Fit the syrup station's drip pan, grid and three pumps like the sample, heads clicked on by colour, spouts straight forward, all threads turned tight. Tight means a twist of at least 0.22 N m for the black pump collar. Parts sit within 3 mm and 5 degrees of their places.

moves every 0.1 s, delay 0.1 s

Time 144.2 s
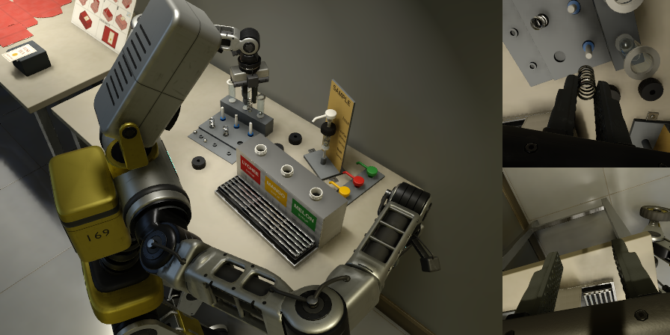C546 R568708377500600500424500435049e522650322 L499724546500600500597500524017e428662541

L516488519500514500500
L513494515501511500500
L509498510501508500500
L505500507500505500500
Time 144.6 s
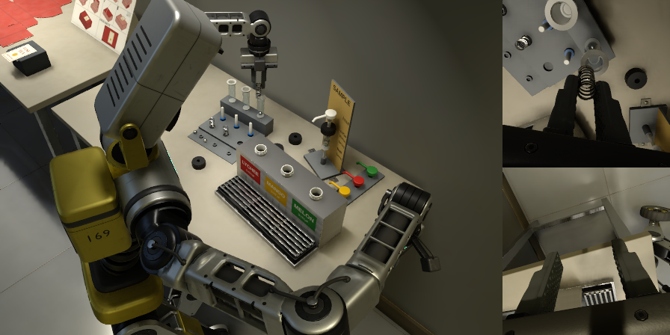C546 R568707377500600500424500435049e522650322 L506717554500600499600500504017e436659539

L502500504500502500500
L501500501
hold
hold
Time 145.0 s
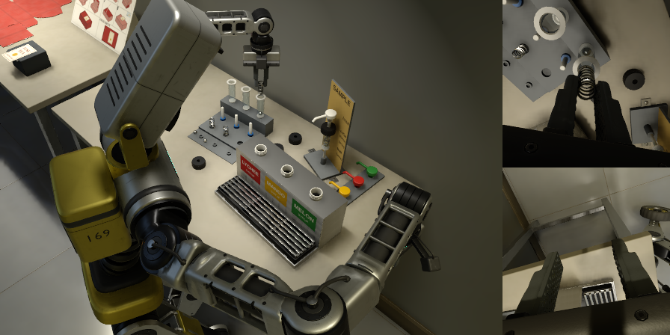C546 R568707377500600500424500435049e522650322 L507717556500600500600500499017e438659539

L501508499
L501516498
L501521498501501500500
L500521500
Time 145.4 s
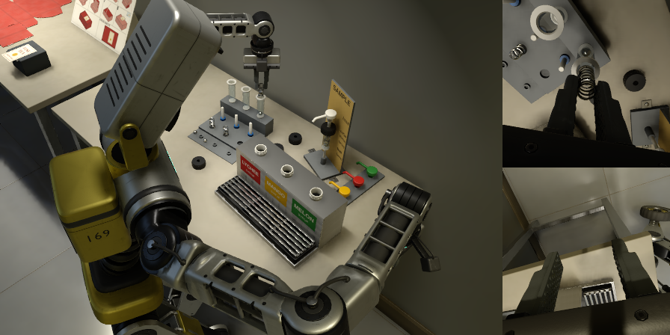C546 R568707377500600500424500435049e522650322 L508721555500600500600500499017e438661539

L500517500500500500500
L500511500
L500506500
L500502500500500500510
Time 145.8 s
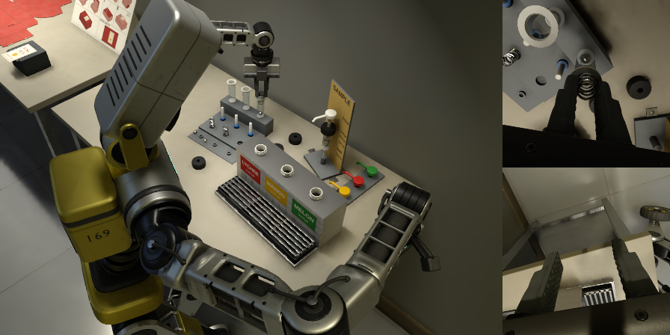C546 R568707377500600500424500435049e522650322 L508728555500600500600500499017e438663539

hold
L500500500
hold
L500499500
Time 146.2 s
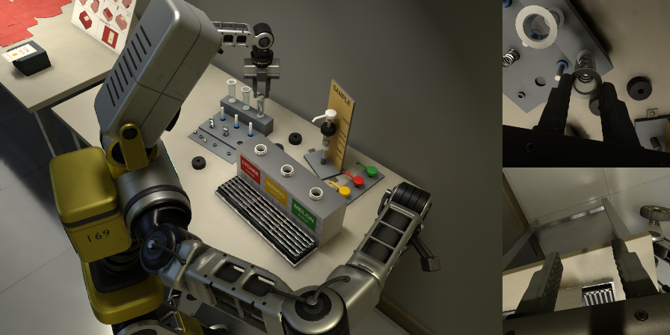C546 R568707377500600500424500435049e522650322 L508728555500600500600500499027e438664539

L499492499500501500500
L498486497500503500497
L494486494500506500500e491492501
L491492490500510500500
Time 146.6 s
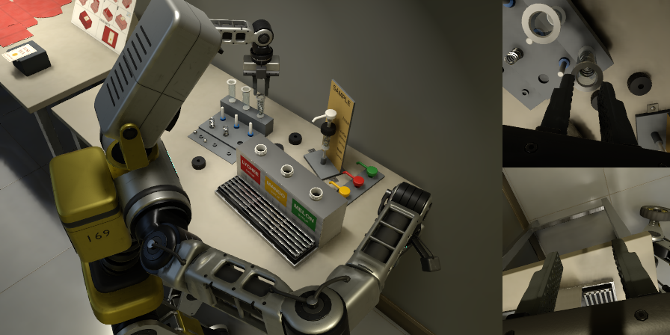C546 R568707377500600500424500435049e522650322 L507724554500600500600500496024e438663539

L488500487500513500500
L487507486500515500500
L488511488500514500500
L490515490500511500500
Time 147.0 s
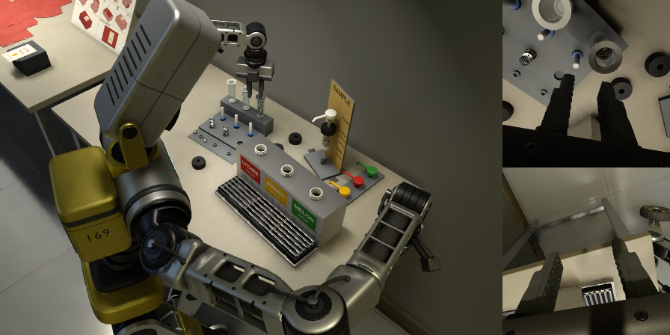C546 R568707377500600500424500435049e522650322 L502725549500600501597500477024e432662540

L493524493500507500500
L495531495500505500500
L497532497499503500500
L498529498499502500500
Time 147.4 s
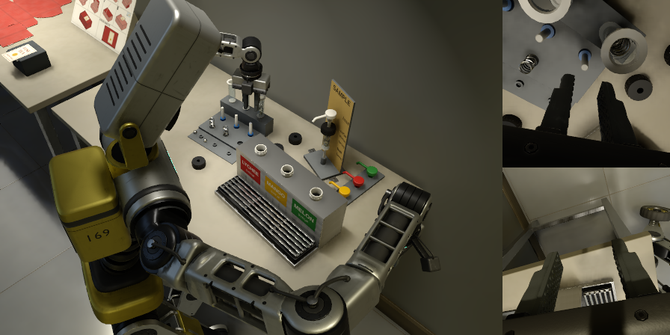C546 R568707377500600500424500435049e522650322 L500736546500600500594500466024e429665541

L499521499500502500500e504504500
L500512499e503499499
L501505500e502500500
L500501500e500502500
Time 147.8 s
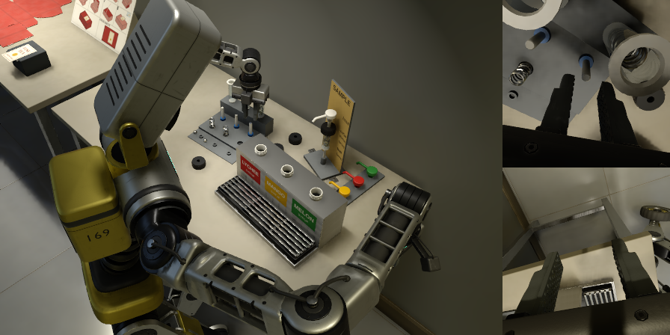C546 R568708377500600500424500435049e522650322 L499744546500600500593500464024e430667541

hold
hold
L501506499
L501514498
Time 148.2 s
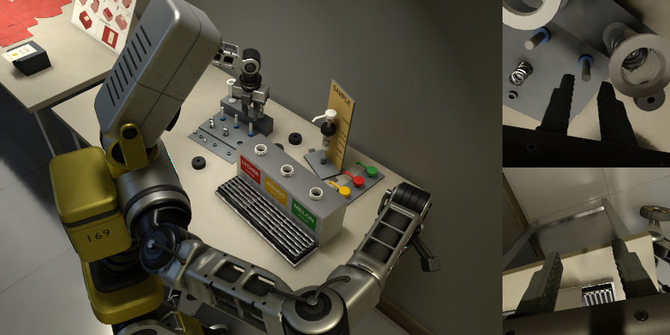C546 R568707377500600500424500435049e522650322 L499744546500600500594500465024e430668541

L501519499
L500519500
L500515500
L500509500
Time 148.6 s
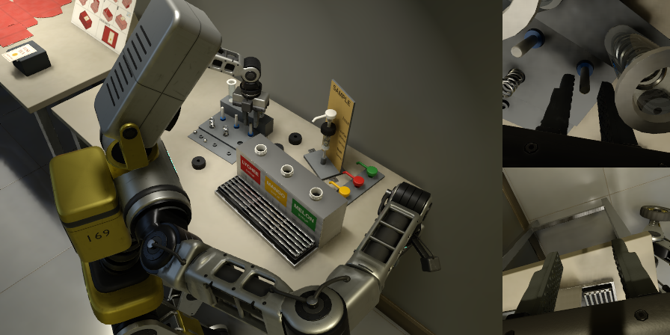C546 R568707377500600500424500435049e522650322 L499751545500600500594500465024e432670541

L500505500
hold
hold
L500500500500500500483
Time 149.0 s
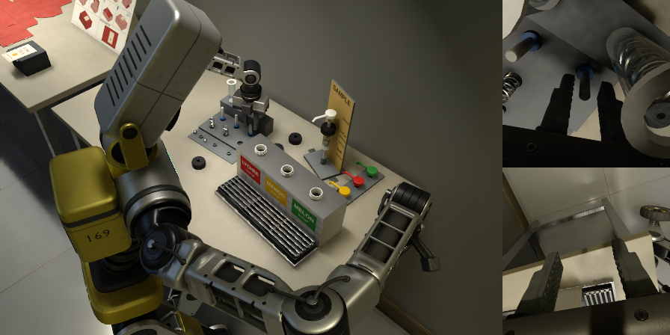C546 R568707377500600500424500435049e522650322 L499753545500600500594500465024e433671540

hold
hold
hold
L500498500500500500497
L500488500
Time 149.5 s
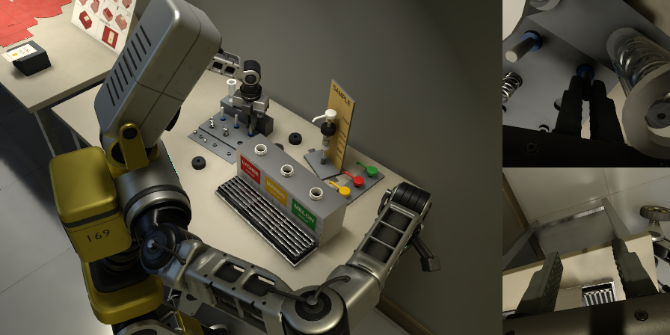C546 R568707377500600500424500435049e522650322 L499753545500600500594500465009e433671540

L501475500
L502460501500499500500e493484500
L502450502500498500500
L503445504500498500500
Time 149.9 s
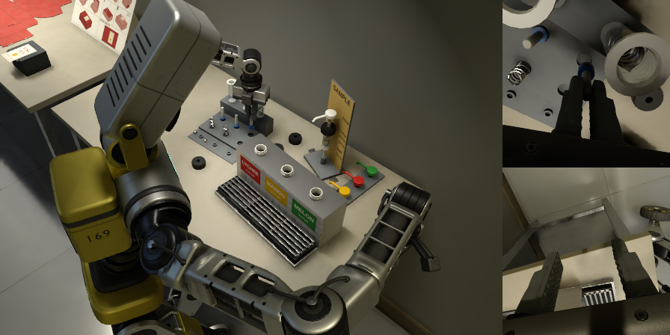C546 R568708377500600500424500435049e522651322 L500741546500600500594500465008e431667541

L504445505500498500500
L505453506500497500500
L507463507500496501500
L512477514500493501500
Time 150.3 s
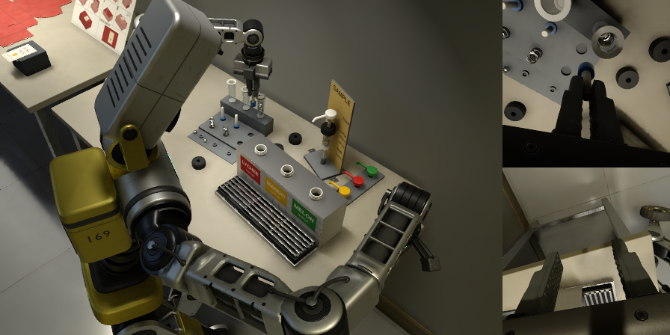C546 R568707377500600500424500435049e522651322 L501719548501600500595500469008e429661540

L516489520500491500500e520492496
L514497518500492500500
L509500512500494500500
L505501505
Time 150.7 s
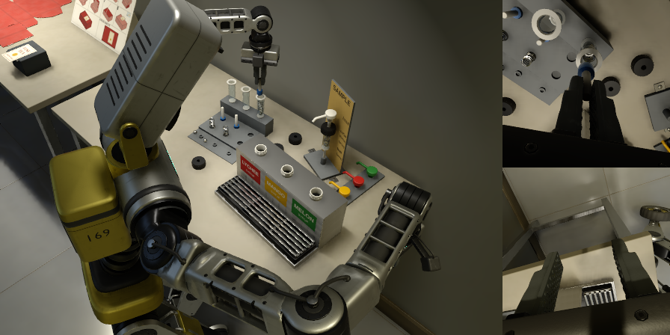C546 R568707377500600500424500435049e522650322 L507715555500600500598500480008e436658539

hold
hold
hold
L499506500
L499512500
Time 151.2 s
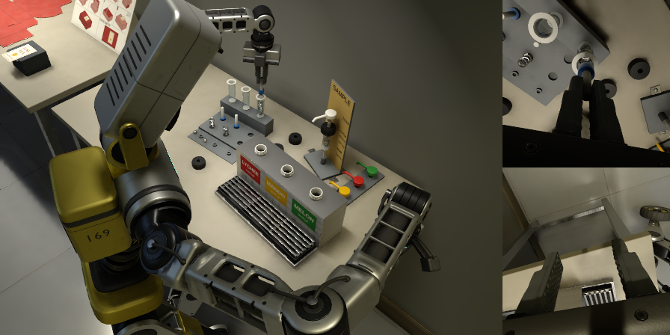C546 R568707377500600500424500435049e522650322 L508715555500600500598500482008e438658538

L499516500
L500515500
L500513500
L500512500
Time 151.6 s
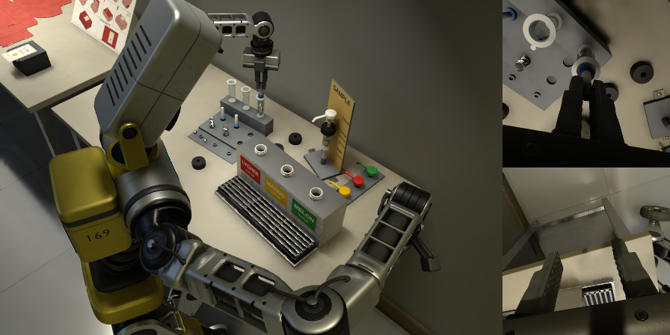C546 R568707377500600500424500435049e522650322 L508720555500600500598500482008e438660539

L499510500
hold
hold
hold
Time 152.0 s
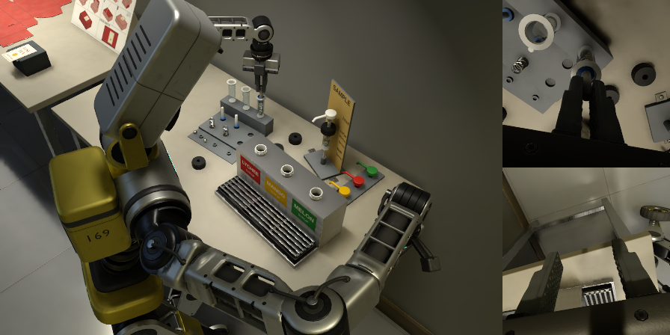C546 R568707377500600500424500435049e522650322 L508722555500600500598500482008e438662539

L500503500500500500540
L500503500500500500540
L500503501500500500539
hold
L500499500
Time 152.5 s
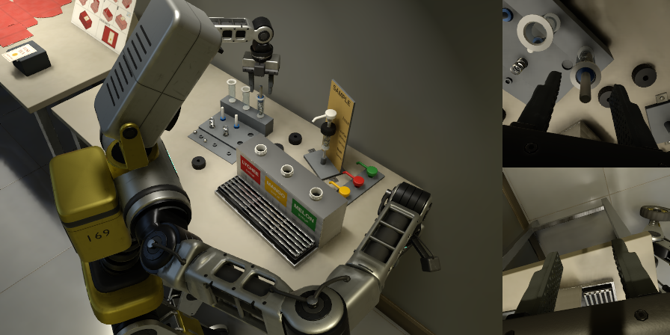C546 R568708377500600500424500435049e522650322 L508723555500600500598500482049e438662539

hold
L500504500
L500512500
L500516500
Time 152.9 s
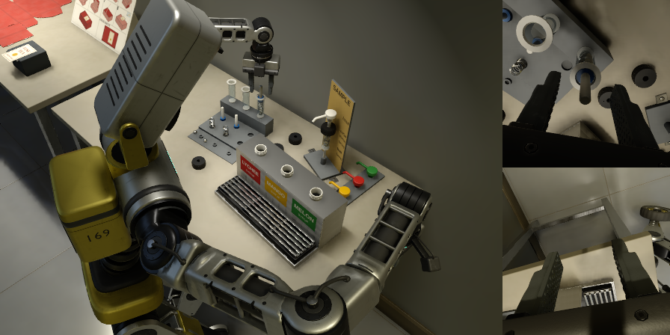C546 R568707377500600500424500435049e522650322 L508724555500600500598500482049e438662539

L500514500
L500509499
L500505499
hold
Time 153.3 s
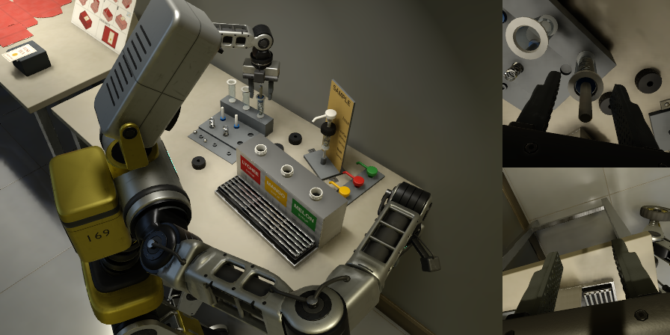C546 R568707377500600500424500435049e522650322 L508730555500600500598500482049e438664539

hold
L500500500500500500480
hold
hold
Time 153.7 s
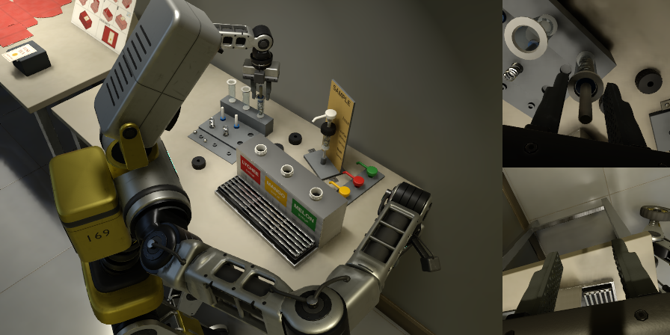C546 R568707377500600500424500435049e522650322 L508730555500600500598500482033e438664539

hold
L500498500
L500489500500500500496
L500477500e499488499
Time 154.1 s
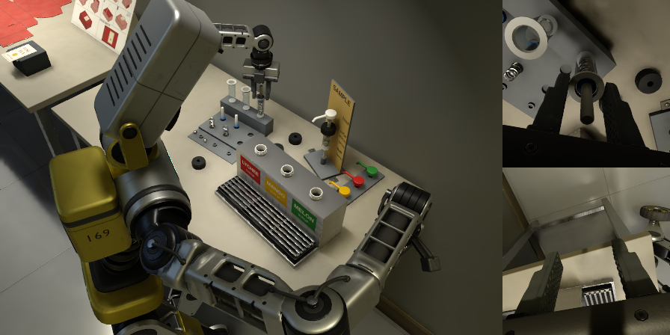C546 R568707377500600500424500435049e522650322 L508729555500600500598500482033e438664539

L500463500
L501452497
L504451487
L508457474
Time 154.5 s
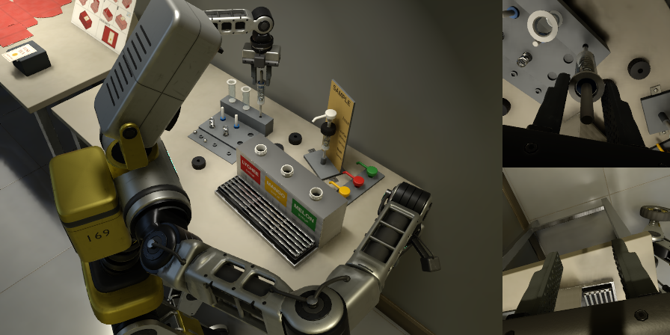C546 R568707377500600500424500435049e522650322 L508713554501600500598499482033e437659539

L513469462
L515480454e512486493
L516486450e515486492
L516488448e517488491
